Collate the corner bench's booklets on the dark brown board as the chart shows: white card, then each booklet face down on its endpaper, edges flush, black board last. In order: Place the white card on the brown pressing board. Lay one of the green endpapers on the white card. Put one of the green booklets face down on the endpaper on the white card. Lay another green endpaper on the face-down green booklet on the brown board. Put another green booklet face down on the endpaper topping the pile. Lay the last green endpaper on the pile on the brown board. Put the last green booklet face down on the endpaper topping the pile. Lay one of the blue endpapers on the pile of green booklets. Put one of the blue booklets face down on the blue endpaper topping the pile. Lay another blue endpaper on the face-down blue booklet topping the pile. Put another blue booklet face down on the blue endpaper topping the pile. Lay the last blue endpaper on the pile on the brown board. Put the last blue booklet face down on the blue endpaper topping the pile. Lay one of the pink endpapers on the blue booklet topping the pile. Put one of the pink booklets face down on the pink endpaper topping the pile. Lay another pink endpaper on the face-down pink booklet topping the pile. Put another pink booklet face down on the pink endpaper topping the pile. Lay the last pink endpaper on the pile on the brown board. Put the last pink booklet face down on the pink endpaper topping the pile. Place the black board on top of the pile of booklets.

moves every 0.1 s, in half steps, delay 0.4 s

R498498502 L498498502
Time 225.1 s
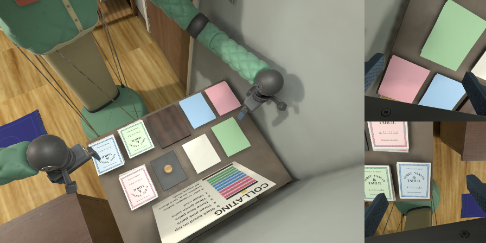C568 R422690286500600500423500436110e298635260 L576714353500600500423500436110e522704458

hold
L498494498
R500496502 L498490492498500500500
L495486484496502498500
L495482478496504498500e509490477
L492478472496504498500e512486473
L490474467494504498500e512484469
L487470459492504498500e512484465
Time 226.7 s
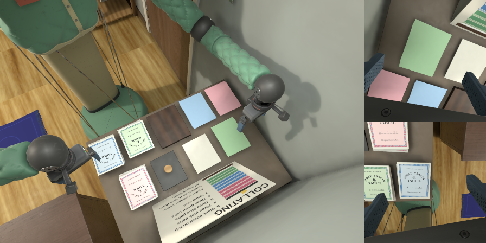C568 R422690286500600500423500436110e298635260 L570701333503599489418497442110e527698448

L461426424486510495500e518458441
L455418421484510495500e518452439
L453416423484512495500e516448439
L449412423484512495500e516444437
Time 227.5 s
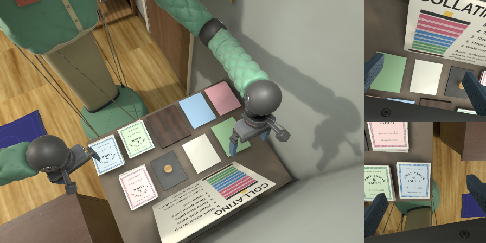C568 R422690286500600500423500436110e298635260 L554670298507595468410493457110e536679425

L430404436486514495500e510428439
L426402438486514495500e508424439
L424404443486512495500e506424441
L421404449486514495500e507420445
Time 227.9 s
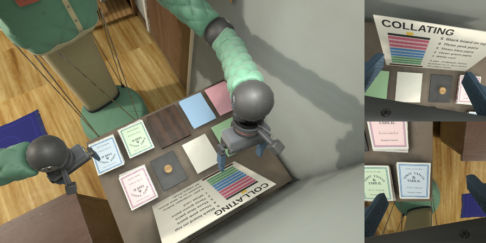C568 R422690286500600500423500436110e298635260 L543653284508591459407492465110e539670417

L417404453488514495500e505414448
L415406457488514493500e501414450
L417410461488514495500e497416452
L418414465490514495500e495414454
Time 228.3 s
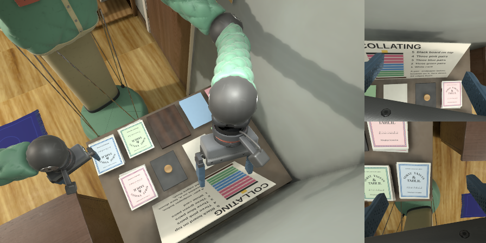C568 R422690286500600500423500436110e298635260 L527634270508586450403494475110e541654406

L418418471490512495500e493414458
L418422475490512495500e490416461
L419424479492512493500e488410463
L423432483494510492500e486412467
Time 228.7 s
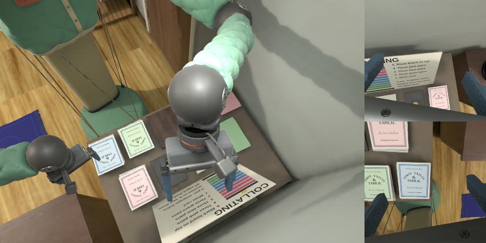C568 R422690286500600500423500436110e298635260 L508613260506581442401497486110e543631395

L423434487492510495500e484412469
L427438488494510494500e482414475
L429442492494510494500e478416473
L432446494496508494500e479420479
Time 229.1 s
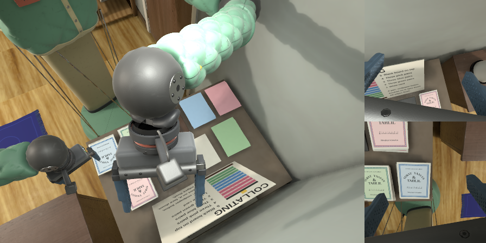C568 R422690286500600500423500436110e299635260 L491598254506577437400502494110e542611388

L438452498496508494500e477420481
L442456500496506494500e477428485
L448458501496506494500e475432486
L450460501496506494500e473430488
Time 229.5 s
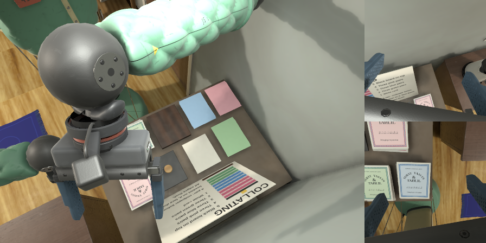C568 R422690286500600500423500436110e299636259 L477588251505575434400506499110e540597386

L454466503498504494500e473434490
L458468505498504494500e473440492
L460470506498504494500e473444492
L466474506498502496500e474448494
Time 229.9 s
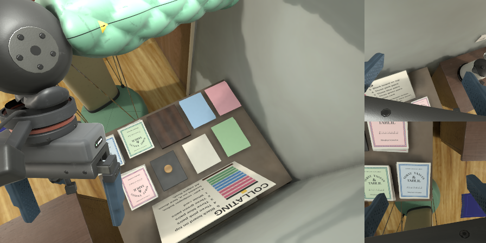C568 R422690286500600500423500436110e299635259 L464579250505572431401511504110e535575384

L470474506498502496500e474450494
L474476506498502496500e474454496
L476480507498500496500e476462495
L480482507500500496500e476466493
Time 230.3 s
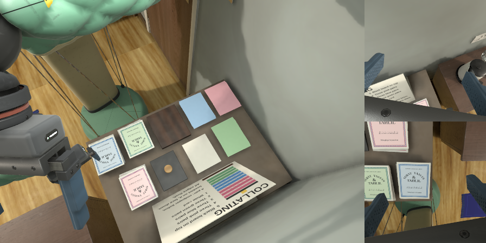C568 R422690286500600500423500436110e299635260 L456574250507571430401515506110e531564385

L482480507500500496500e478468493
L484484507e480472495
L486486507498500498500e482480495
L490488505e484484493
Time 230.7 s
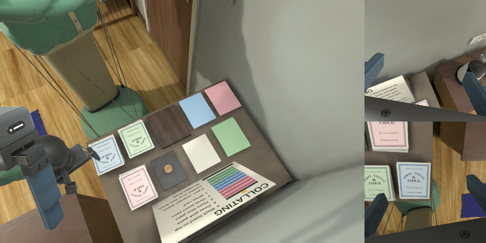C568 R422690286500600500423500436110e299635259 L451570250509570429402519506110e525550386

L492486506498500498500e486486493
L494490506500500498500e487492491
L494492506e489496491
Le491502489
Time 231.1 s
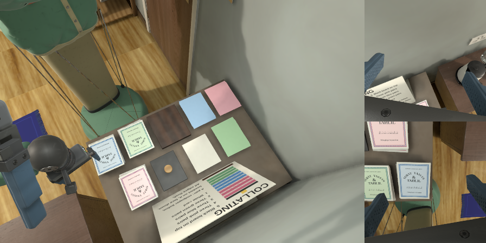C568 R422690286500600500423500436110e299635259 L448567250510569428402520506110e522543388

L498494504
hold
hold
hold
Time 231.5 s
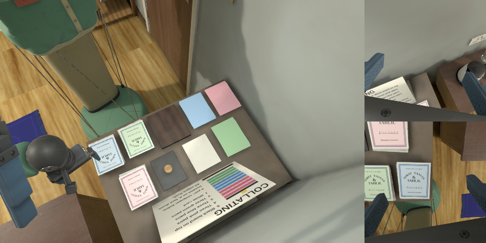C568 R422690286500600500423500436110e299635259 L447566251511569428402521506110e520539389

hold
hold
L500496508
L501494510
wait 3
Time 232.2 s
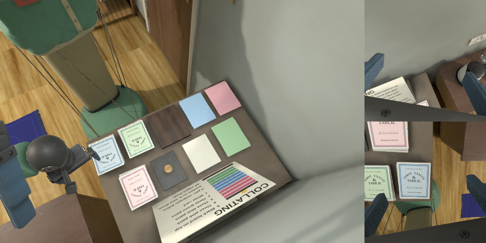C568 R422690286500600500423500436110e299635259 L447566251511569428402521506110e520539388

B499502500
B496511500
B492525500
L507492516498500500500 B487539499
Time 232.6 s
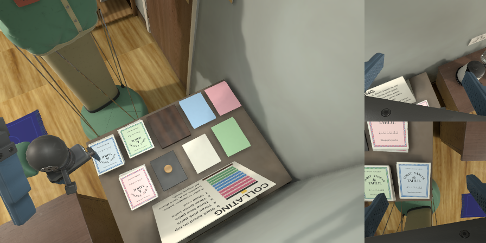C568 R422690286500600500423500436110e299635259 L447566251511569428402521506110e521539389

B484548499
B484551499
B486546500
B489534500
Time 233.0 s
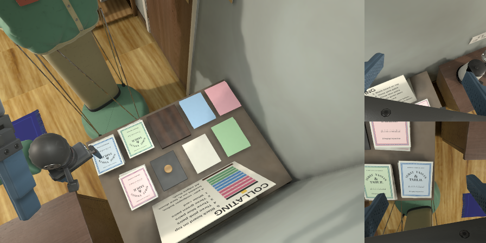C568 R425690291500600500423501436110e305635267 L449567255511569429403522506110e527539399

B493519501
hold
hold
hold
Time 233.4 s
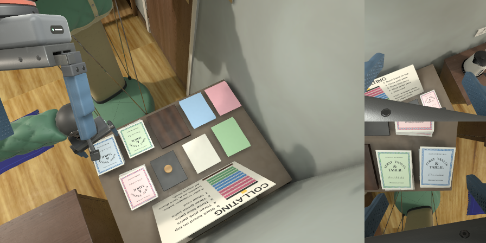C568 R438688312500600499423499436110e314635284 L463564279510568427402521506110e536538414

hold
hold
hold
hold
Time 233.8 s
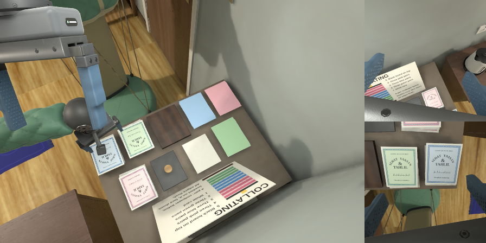C568 R437690311500600500423500436110e314635286 L462567276511569429403522506110e535539412

hold
hold
hold
R500498502 L500498502
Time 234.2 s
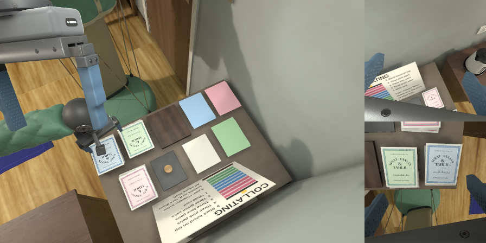C568 R438689313500600500423500436110e316635285 L463565278511569428402521506110e538539417

Re512486493
Re509468489
Re507468492
Re504466492
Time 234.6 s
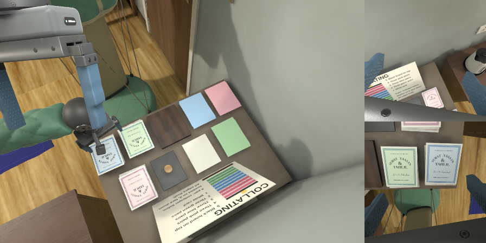C568 R437690312500600500423500436110e314635286 L462566277511569428403522506110e536539414

Re508468494
Re508470494
Re512470493
R513500515506502496460e516480493
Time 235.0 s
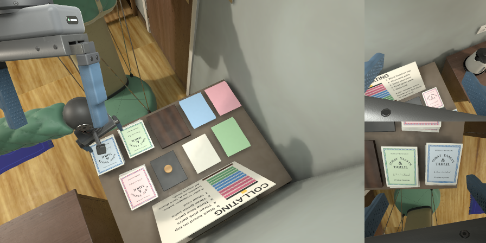C568 R438690313500600500423500436110e316630284 L463566278511569428402521506110e537539416

R543504545519508487460e524506495
R567506572531516478460e526528496
R577504583537520476460
R584496589542522473471
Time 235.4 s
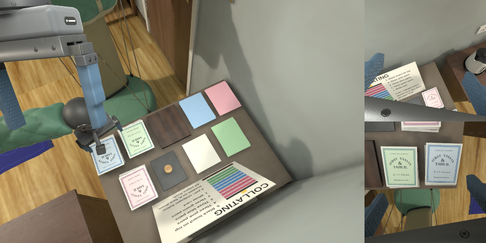C568 R438690312500600500423500436110e316623283 L462566277511569428403522506110e536539415

R588488591548526473500
R590478593553530475500
R590468591557532476500e530556506
R594458588561534476500
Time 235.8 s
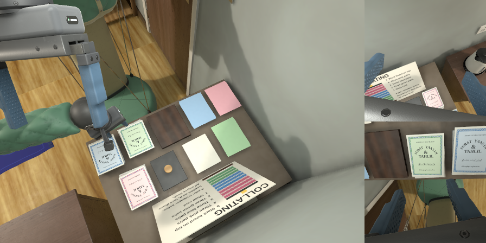C568 R451691326516596521418525448039e322629282 L463566278511569428402521506110e537539415

R597448582565538480500
R597440572567540482500
R598432560571542486500
R595428544575542487500e536582526
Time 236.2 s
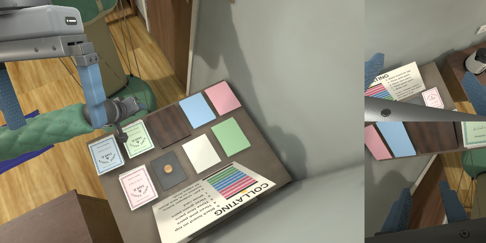C568 R467688342535581546417550476039e327637283 L463566277511569428403521506110e536539415

R594426530579544489500e538582528
R589430511580546493500e536582532
R588434495584546497500e538582534
R585440479586546499500e540574534
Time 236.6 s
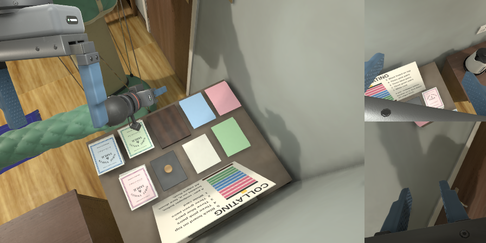C568 R487676357559549564423559525039e334651286 L463566278511569428403521506110e537539415

R578454463584546501500
R571470450584548503500
R564486440586548505500
R554504435587546507500
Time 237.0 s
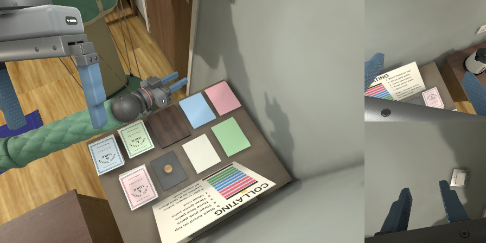C568 R508661359583505556445525579039e344666291 L463566277511569428403521506110e536539415

R546524429587548509500
R536544432583548509500
R526560436581550509500
R516578441577550511500
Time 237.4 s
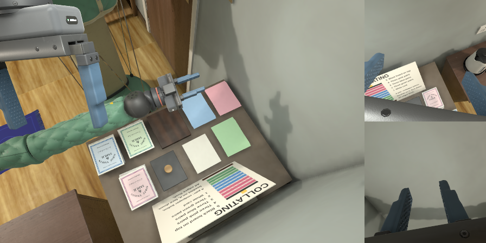C568 R521656350595485527470477593039e350670293 L463566277511569428403521506110e536539415

R505592448575550513500
R494598460571550516500e534568558
R484606473567550516500e534568562
R475610484563550518500e532568568
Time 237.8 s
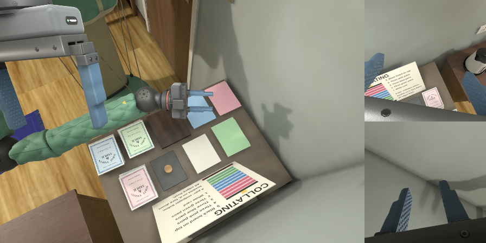C568 R530667333597490480505421561039e359687304 L463566277511569428403521506110e536539415

R468614496559550518500e530568572
R460606508553548521500
R457598519547544521500
R452592529543542521500
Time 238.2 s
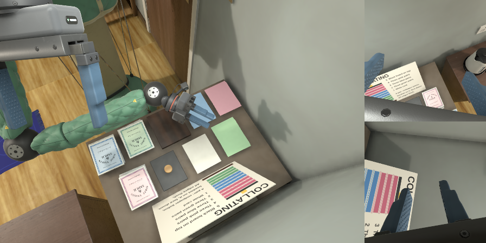C568 R529688325585518450527404511039e364701317 L463566277511569428403521506110e536539415

R448586535540542524500
R448574537534538524500
R450564541529534522500
R458550537523528519500
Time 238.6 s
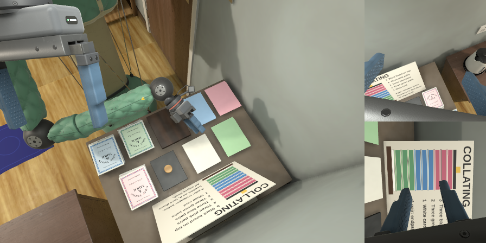C568 R520709326561550439536413466039e368713331 L463566277511569428403521506110e536539414

R477522519
R492504506502506504500
hold
hold
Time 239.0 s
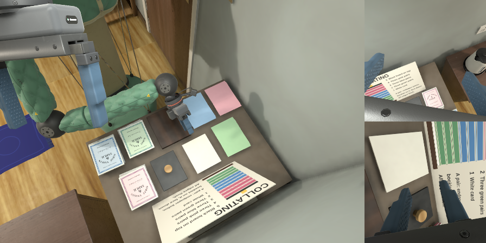C568 R511723333539570440537429441039e371719341 L463566278511569428403521506110e536539414

R514516501496500498500
R528536502492500495500
R538552500488500493500
R540554498488500493500
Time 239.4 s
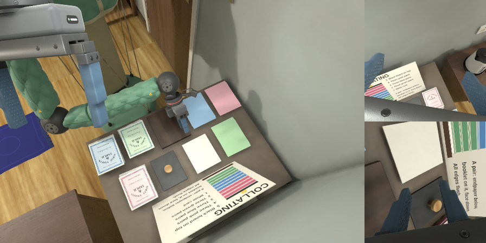C568 R508727335531574441535433435039e372721345 L463566278511569428403521506110e536539414

R536550498488500493500
R528540498490500495500
R514522501
R504504502
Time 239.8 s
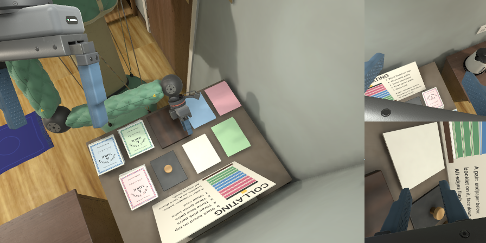C568 R515735335534569436533428439039e375722348 L463566278511569428403521506110e536539414

hold
hold
hold
hold
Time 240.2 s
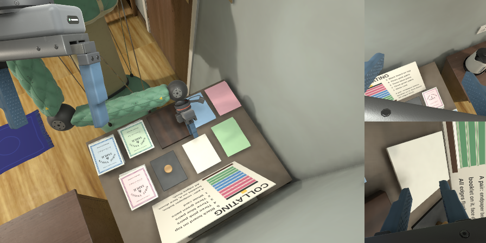C568 R519742334535565433531424443039e376723349 L463566278511569428402521506110e536539414

R500496502
R500496504
hold
R500496504
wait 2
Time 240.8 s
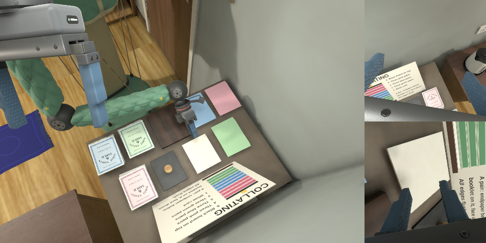C568 R520742334536565433531424443039e376723349 L463566278511569428403521506110e536539414

R504512502494500496500e504496496
R510528501488500493500
R512538503486498493500
R510538503488498495500
R506534502
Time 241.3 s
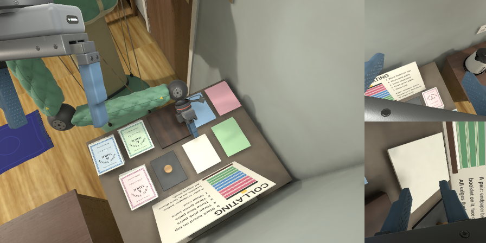C568 R520742335536565433530424443039e377723349 L463566278511569428403521506110e536539414

R502528500498500498500
R502516498
R502510494
R505506488
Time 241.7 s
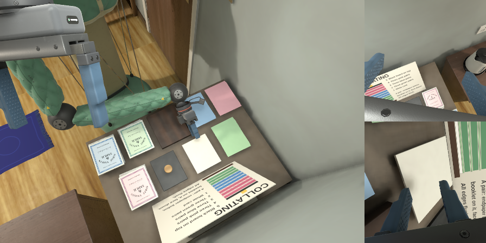C568 R522750335539557427527417451039e377724351 L463566278511569428403521506110e536539414

R507504484
R505504488
hold
hold
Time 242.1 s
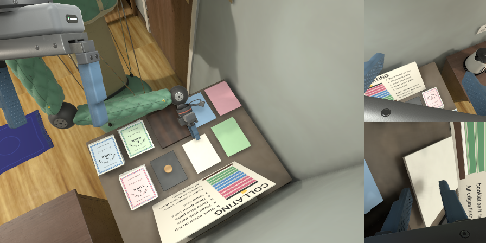C568 R523753334539556427527417451038e377724351 L463565278511569428403521506110e536539414

hold
R502484496488500493500
R502466494477500487500
R502456496475500487500
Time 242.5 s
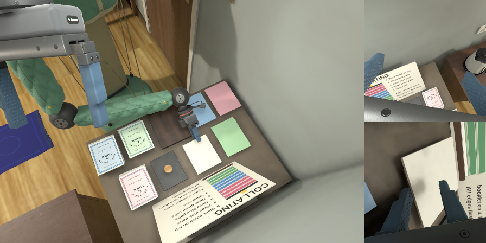C568 R524753332539557428527418450038e378723351 L463566278511569428402521506110e536539414

R500460500479500489460e503492486
R498474502488500493500
R498488502
hold
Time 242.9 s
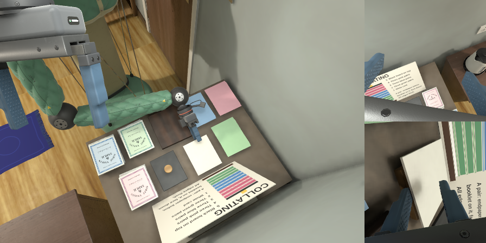C568 R524749331542546422522411460039e377723350 L463566277511569428402521506110e536539414

hold
hold
R498494502498500500500
R493472508492500496500
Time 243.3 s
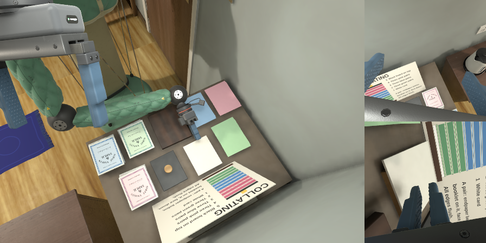C568 R524745331543540419519408465000e377722349 L463566278511569428403521506110e536539414

R483448515485500491500
R471438524481500489500
R462442532479500489500
R449464547484500493500e468504498
R434492560490500495500e456510509
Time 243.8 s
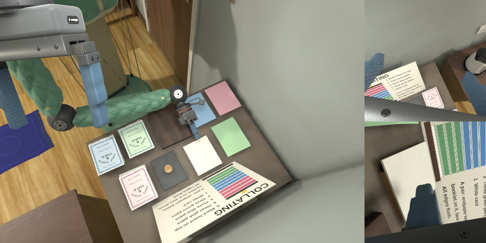C568 R524742332544536418517407468000e375722348 L463566278511569428402521506110e536539414

R416512575494500496500e441518522
R399522592496502498500e430522530
R396522599496502498500e430522534
R400522594e432518534
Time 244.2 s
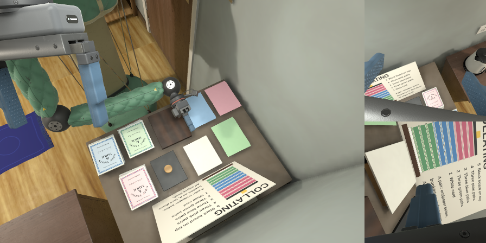C568 R515733340546524415512403479000e368724348 L463566278511569428403521506110e536539414

R415520579496500498500e444514532
R436514560e459508523
R466508534
hold
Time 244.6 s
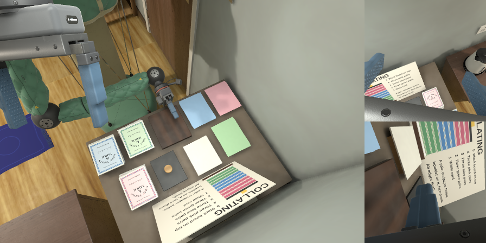C568 R494737358547521414510402482000e352728355 L463566278511569428403521506110e536539414

hold
R500498502
R504496498502502502540
R532492472510502507500
